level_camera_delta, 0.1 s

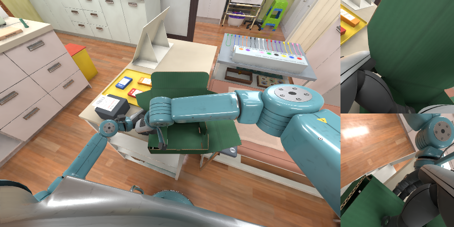R -76 485 249, 25 95 20, -96 21 20, 42, tips 14 18 124, 21 75 125, 4 75 125. L -43 483 322, 97 23 -10, -6 -19 -98, 56, tips 14 -11 124, 21 -82 126, 4 -82 125. Base. Head 12 54. Camera 554, 0 81 59, 100 0 0

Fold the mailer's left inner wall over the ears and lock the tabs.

R500501500500500500499t502501500i500500500m500500500 L500500500500500500501t501500500i500500500m500500500 B500500500
